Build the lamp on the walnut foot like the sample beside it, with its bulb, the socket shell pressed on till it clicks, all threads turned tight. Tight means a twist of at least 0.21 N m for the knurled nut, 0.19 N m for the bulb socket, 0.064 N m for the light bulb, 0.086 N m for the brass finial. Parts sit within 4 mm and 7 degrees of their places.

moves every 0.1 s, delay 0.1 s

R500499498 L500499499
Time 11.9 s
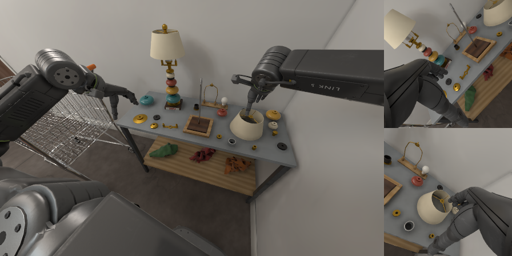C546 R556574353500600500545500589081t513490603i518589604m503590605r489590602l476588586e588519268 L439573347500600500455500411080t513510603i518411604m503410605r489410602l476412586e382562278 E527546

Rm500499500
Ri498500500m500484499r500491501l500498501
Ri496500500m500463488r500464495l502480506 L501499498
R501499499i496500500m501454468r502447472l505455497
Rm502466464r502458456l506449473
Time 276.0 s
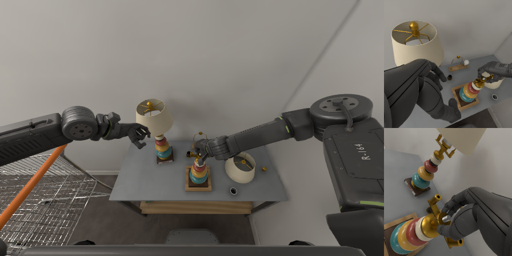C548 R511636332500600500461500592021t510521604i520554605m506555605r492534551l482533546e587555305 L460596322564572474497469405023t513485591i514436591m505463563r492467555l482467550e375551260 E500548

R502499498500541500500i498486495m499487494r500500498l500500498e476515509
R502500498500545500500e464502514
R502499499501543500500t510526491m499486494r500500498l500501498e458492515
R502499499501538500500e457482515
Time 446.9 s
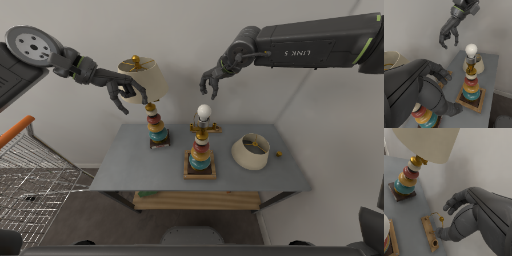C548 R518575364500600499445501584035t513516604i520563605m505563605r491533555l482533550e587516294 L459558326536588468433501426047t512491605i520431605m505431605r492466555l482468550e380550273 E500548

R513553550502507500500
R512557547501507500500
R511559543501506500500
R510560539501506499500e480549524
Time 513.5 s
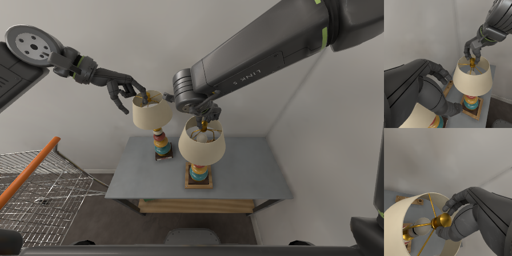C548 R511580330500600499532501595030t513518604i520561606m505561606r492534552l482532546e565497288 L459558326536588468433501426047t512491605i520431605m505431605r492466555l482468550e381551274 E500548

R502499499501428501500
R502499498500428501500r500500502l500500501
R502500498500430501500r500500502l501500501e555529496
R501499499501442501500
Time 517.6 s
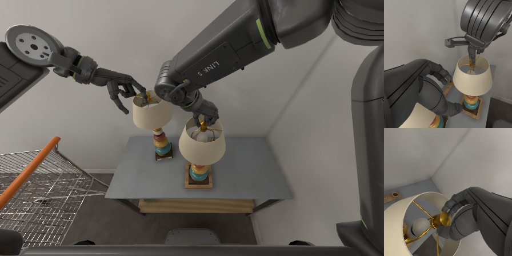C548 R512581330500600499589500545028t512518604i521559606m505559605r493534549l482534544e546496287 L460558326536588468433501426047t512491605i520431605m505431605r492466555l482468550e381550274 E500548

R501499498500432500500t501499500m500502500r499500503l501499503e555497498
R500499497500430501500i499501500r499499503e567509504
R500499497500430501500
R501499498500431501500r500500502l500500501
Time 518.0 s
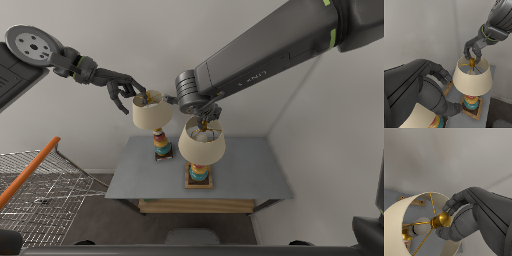C548 R511581330501600499535501594031t512517604i520561606m505561606r492533552l482533547e564496288 L459558326536588468433501426047t512491605i520431605m505431605r492466555l482468550e381551274 E500548

R502499499500431501500r500500502l500500501
R502500499500430501500l500500501
R502500498501432501500r500500502l500500501e557529495
R502499499501443501500l500500502
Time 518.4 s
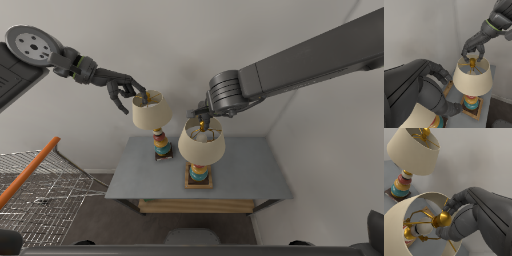C548 R511581329501600499453502588031t512517604i520561606m505561606r492533554l482533548e585504286 L459558326536588468433501426047t512491605i520431605m505431605r492466555l482468550e380551274 E500548

R501499500501457502500t500503500i500496500m500497500r500501502
R500499500501471502500t500505500i500494500m500494500r500501501
R500499500501481501500t500505500i500494500
R500499499501489501500t500505500i500493500m500494500
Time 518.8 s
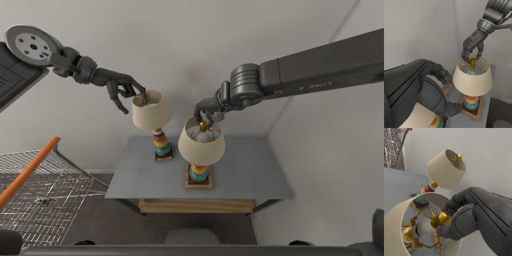C548 R511580330500600500427500568023t513520605i520556606m505556606r492534556l482533550e593510286 L459558326536588468433501426047t512491605i520431605m505431605r492466555l482468550e380551274 E500548

R501499499500496500500t500499500i500498500m500494500
R501500499500506500500t500503499i500497499m500498499e500504503
R501500498499517500500t500509498i499495498m500498498r500500499l500500499
R501500498499535500500t501512498i499494498m500497498r500500497l501500498
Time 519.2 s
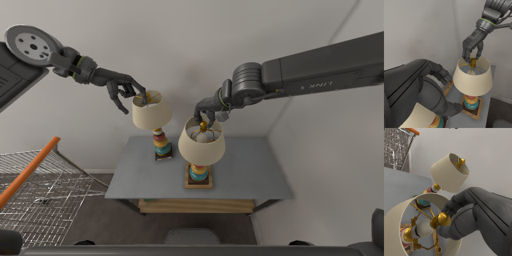C548 R511580330500600500432500573022t512521604i520555606m505554605r492534555l482533549e593511286 L459558326536588468433501426047t512491605i520431605m505431605r492466555l482468550e381550274 E500548

R501500498500551500500t501510498
R501499499501562500500r500500498l501501498
R500499499501567500500t502510497i499493498m500495498r500500498l501500498
R500499500501569500500t502511497r500500498l500500498e435475508
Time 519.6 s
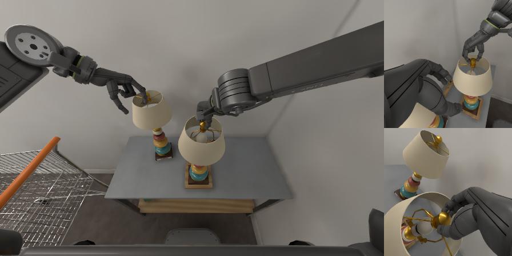C548 R511581330500600499480501598021t512521604i520555606m505554605r492534552l483533547e582504288 L459558326536588468433501426047t512491605i520431605m505431605r492466555l482468550e381550274 E500548

R501499500501570499500t502513497i499493498m500494498r500500498l500500498
R501499499501571499500m500495498r500500498l500500498e427482504
R501499498501571498500t503513497r500500498e423483496
R500499497501571499500r500500498l500501498e424487492
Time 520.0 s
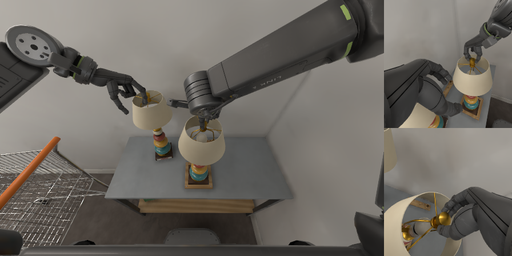C548 R512581330500600499561501579021t512521604i520555605m505554605r492534549l482533544e561498289 L459558326536588468433501426047t512491605i520431605m505431605r492466555l482468550e381550274 E500548

R500499497501568499500e433496495
R500499498501557500500e447501496
R501499498500544500500t502510498i499494499m500496499r500501499e459502495
R502499499500530500500t500503500i500498500m500499500r500501500e468501494
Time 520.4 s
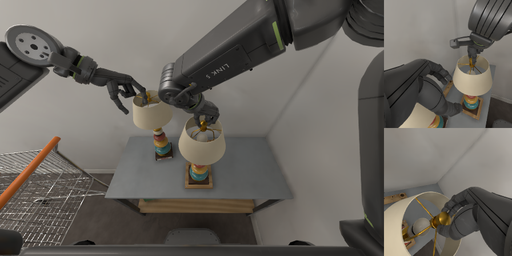C548 R512581330500600500594500535021t513521604i520555606m505554605r492534548l482534543e544496287 L459558326536588468433501426047t512491605i520431605m505431605r492466555l482468550e381550274 E500548

R501499499500519500500t500499500i500501500m500501500r500500501
R501499498500503500500t500499500
R501500498500487500500t500498500i500502500m500502500e511502505
R501500498500466500500t500498500i500502500m500502500e530501507
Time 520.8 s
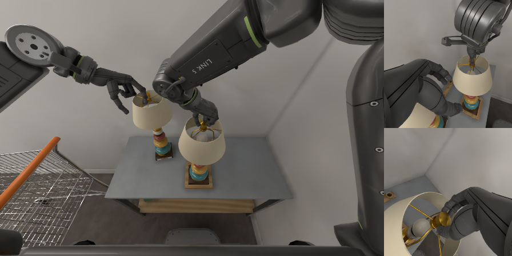C548 R511580330500600500597500524025t512519605i521557606m505556606r492534549l482534543e540496286 L459558326536588468433501426047t512491605i520431605m505431605r492466555l482468550e381550274 E500548

R502500499500448500500t500496500i500504500m500504500
R502499499500436500500t500498500e551497502
R501499498500430500500t501499500m500503500r500500502l500500502e560500501
R500499498500428500500r500500503l500499503e571510505
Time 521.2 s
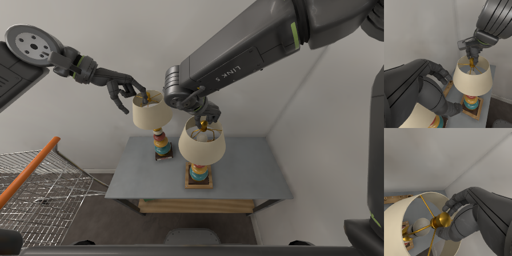C548 R512581330501600499566500575031t512517605i521561606m505560606r492534550l482534544e554495287 L459558326536588468433501426047t512491605i520431605m505431605r492466555l482468550e381550274 E500548

R500499498500428501500t501501500l500499505
R501499498500428501500t500501500
R502499498500428501500r499500502l500500503
R502500498500427501500e565527494
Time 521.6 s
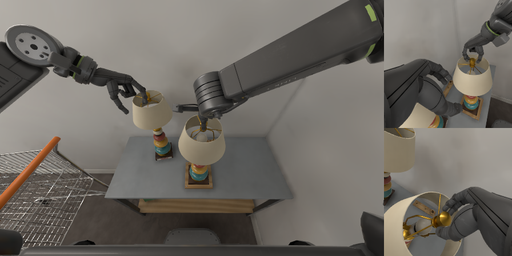C548 R511581330501600499494501600031t513517605i521561606m505561606r492534552l482533549e577500287 L459558326536588468433501426047t512491605i520431605m505431605r492466555l482468550e381551274 E500548

R502500499501430501500r500500502
R501499499501441501500r500500502
R501498500501457502500
R500498501501474502500
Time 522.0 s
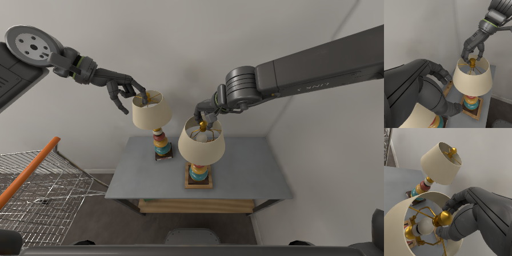C548 R511581330501600500429501571031t513518605i521561606m505561606r492534555l482533550e591508286 L459558326536588468433501426047t512491605i520431605m505431605r492466555l482468550e380551274 E500548

hold
hold
hold
R501500498
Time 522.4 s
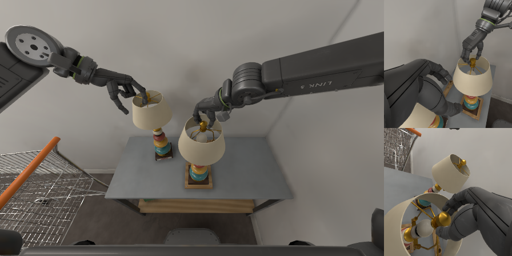C548 R511581330500600500425500566031t513518605i521561606m505561606r492534555l482533550e594511286 L459558326536588468433501426047t512491605i520431605m505431605r492466555l482468550e381551274 E500548

hold
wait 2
R501500499500502500500
R501500499500504500500
R500500499500505500500
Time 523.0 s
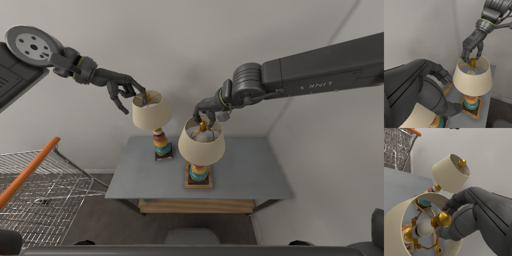C548 R511581330500600500426500567031t513518605i521561606m505561606r492534555l482533550e594511286 L459558326536588468433501426047t512491605i520431605m505431605r492466555l482468550e380551274 E500548

R500500499500505500500t500503500i499495500m500496500
R500500499500501500500t500505500i499493500m500494500
R501500499500496500500t500505500i500492500m500494500
R501499499500494500500t500505500i500492499m500494499
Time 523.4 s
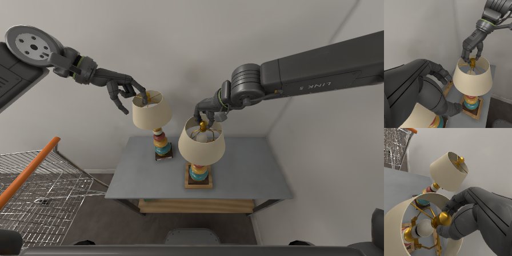C548 R511581330500600500426500568023t513520605i520555606m505555606r492534555l482533550e593510286 L459558326536588468433501426047t512491605i520431605m505431605r492466555l482468550e381551274 E500548

R501499499500497500500t500502499i500496499m500498499
R501500498500506500500t500507498i499496498m500498498
R501500498500517500500t501512497i499494498m500496498r500500498l500500498
R501500498500535500500t501515496i499493498m500495498l501500498
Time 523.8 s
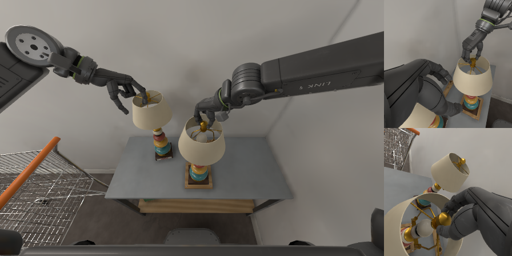C548 R511581330500600500429500571021t512521604i520554606m505555605r492534555l482533549e592510286 L459558326536588468433501426047t512491605i520431605m505431605r492466555l482468550e380551273 E500548

R501500498500552500500r500500497
R500499499501564500500t502513497i498492498l501501498
R500499499501570500500r500500498
R500499500502571500500r500500498l500500498e435479509
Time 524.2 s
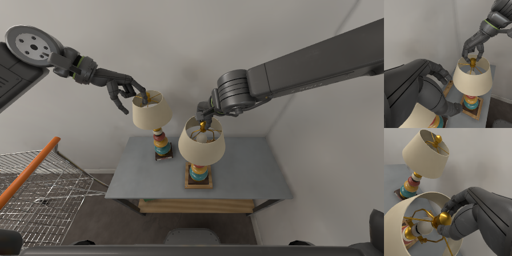C548 R511581330500600499491501600021t512521604i520554606m506555605r492534551l482534546e581502288 L459558326536588468433501426047t512491605i520431605m505431605r492466555l482468550e381551274 E500548

R501499499501572499500
R501499498501572499500t503513497r500500498l500500498e427485503
R501499497501572499500e425488499
R501499498501572499500e428492496
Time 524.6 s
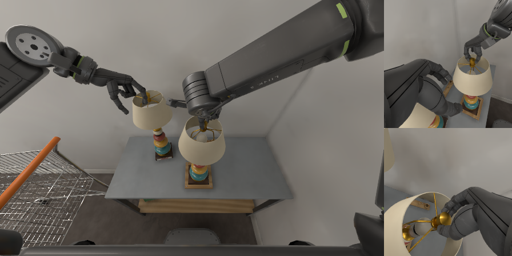C548 R511581330500600499556501583021t512521604i520554606m505554605r492534549l482534544e560497289 L459558326536588468433501426047t512491605i520431605m505431605r492466555l482468550e381550274 E500548

R500499498500570499500r500501498l500501499e434498496
R500499498500558500500e445501495
R500499498500544500500t502510498i499494498m500496499e456501493
R501499498500529500500t501503500i500498500m500499500r500500501l500499500e467501492
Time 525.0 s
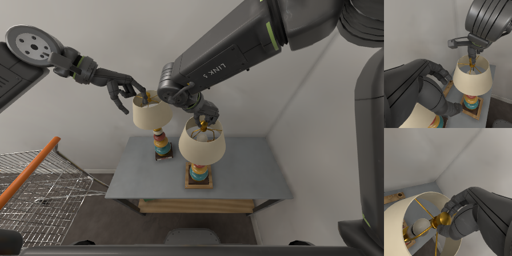C548 R512581330500600500595500530021t512521604i520555606m506555605r492534548l482535543e542496287 L459558326536588468433501426047t512491605i520431605m505431605r492466555l482468550e381551274 E500548

R501499498500519500500t500499500i500501500m500501500
R501499498500504500500t500499500i500501500r500499501e494502499
R501500498500488500500t501498500i500502500m500502500e512502506
R501500499500465500500t501498500i500502500m500502500e531500508
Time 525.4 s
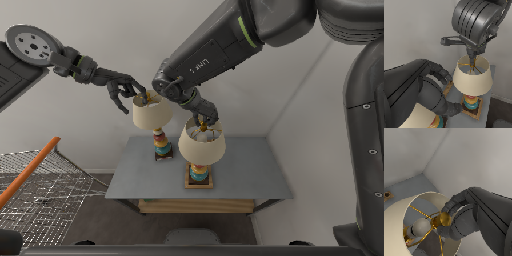C548 R511581330500600500598500519025t512519605i520557606m506557606r492534549l482534544e538496286 L459558326536588468433501426047t512491605i520431605m505431605r492466555l482468550e381550274 E500548

R501500499500447500500t500496500i499504500m500504500
R501499499500434501500t500498500l500500501
R501499498500428501500i500504500r500500503l501500503e561499501
R500498497500426501500i500502500e571508504
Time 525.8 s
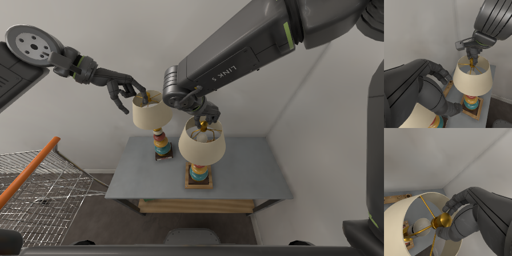C548 R511581330500600499561501580032t512517605i520561606m506561606r492533551l482533546e552494286 L459558326536588468433501426047t512491605i520431605m505431605r492466555l482468550e381550274 E500548

R501499498501426500500t500501500i500500499r500499503l501499504
R501499499501426501500r500500502l500499503
R501500498500426501500r500500502l500500503
R501500498500426501500l500500501e572536499
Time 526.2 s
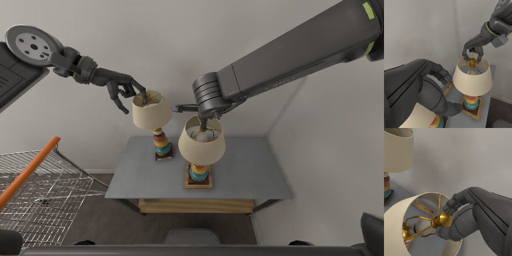C548 R511581330501600499485501599031t513518605i520561605m506561606r492533554l482533549e576499287 L459558326536588468433501426047t512491605i520431605m505431605r492466555l482468550e381551274 E500548

R502499498501429501500r500500501l500500501
R502499499501441501500r500500501
R502499500501456502500
R501499501501474502500r500501501
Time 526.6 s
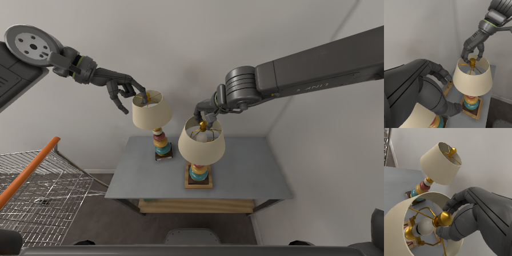C548 R511581330501600500433501574031t513518605i520561605m506561606r492533555l482533550e592509286 L459558326536588468433501426047t512491605i520431605m505431605r492466555l482468550e380550274 E500548

R500499500
hold
R500499499500498500500
hold
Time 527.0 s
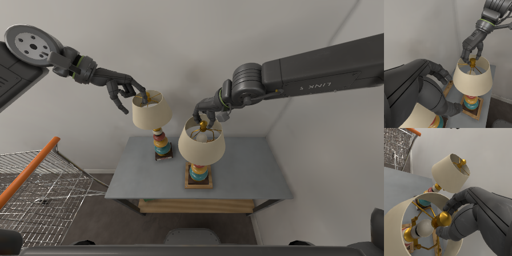C548 R511581330500600500425500566031t513518605i520561605m506561606r492534555l482533550e594512287 L459558326536588468433501426047t512491605i520431605m505431605r492466555l482468550e381550274 E500548

hold
hold
hold
R501500498
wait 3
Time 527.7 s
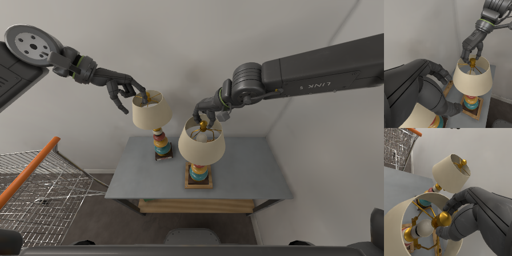C548 R511581330500600500424500565031t513518605i520561605m506561606r492534555l482533550e594512287 L459558326536588468433501426047t512491605i520431605m505431605r492466555l482468550e381550274 E500548

Rt500503500i500498500m500496500
Rt500505500i500496500m500494500
Rt500505500i500496500m500494500
Rt500505500i500496500m500494500
Rt500500499i500496500m500499499
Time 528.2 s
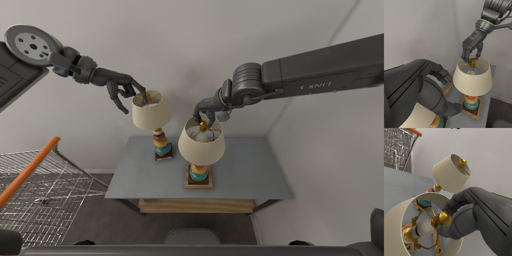C548 R511581330500600500424500565023t513520605i520556605m506555606r492534555l482533550e594512287 L459558326536588468433501426047t512491605i520431605m505431605r492466555l482468550e381550274 E500548

Rt500502499i500499500m500498499
Rt501513497i499496499m499493497r500500499l500500499
Rt502522494i499492498m499489496r500500497l500500498
R501499499500502500500l501500498
R501499500500508500500i499491497r500500498l501501498
R500499501500518500500r500500498l501501498
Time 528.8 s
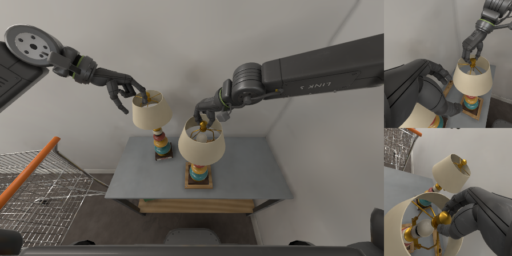C548 R511581330500600500426500567020t513523604i520556605m505554606r492534552l483533548e594511287 L459558326536588468433501426047t512491605i520431605m505431605r492466555l482468550e380550274 E500548

R500500501500535500500r500500498l500500498
R500500501500551500500r500500498l500500498
R500499500501563500500
R500499500501566500500t503522492i498490497m500488495r500500498l500500498e444475508
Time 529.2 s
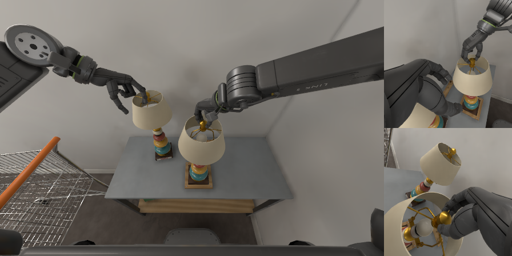C548 R511581331500600499462502593020t511523604i520555605m505555606r492534550l482533545e585505287 L459558326536588468433501426047t512491605i520431605m505431605r492466555l482468550e380550274 E500548

R500499501502557500500t505524492i498489497m500487495r500500498
R500499502501543500500t506526490i498488497m499485494l500501498
R501499502501526500500i498489496r499501499
Rt507520493i499492497m499488495
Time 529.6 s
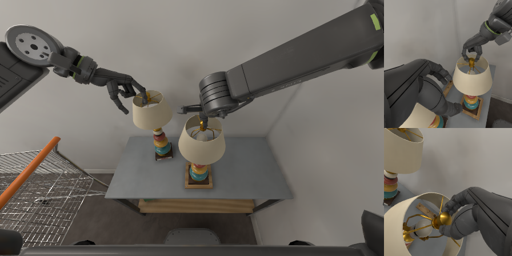C548 R511581331500600500514500599019t507523604i520554605m505555606r492534548l482534543e572500289 L459558326536588468433501426047t512491605i520431605m505431605r492466555l482468550e381551274 E500548

Rt504507499i500497499m500496498r500500501l500499501
R502499498500502500500t502499500i500501500m501500500r501499501l500499501
Rt502498500i499502500m500501500
Rt501498500i499502500m500502500
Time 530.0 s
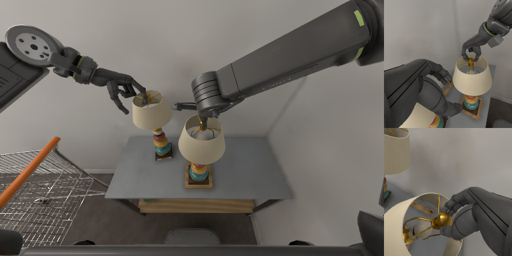C548 R511581332500600500519500598022t507521604i520556605m506556606r492534549l482533544e571500289 L459558326536588468433501426047t512491605i520431605m505431605r492466555l482468550e381551274 E500548

Rt501498500i500502500m500503500
Rt502495500i500506500m500506499r500500501l500500501
R501500499t503495500i500506500r499500502l501499502
Rt503497500i500503500r499501504l500499504
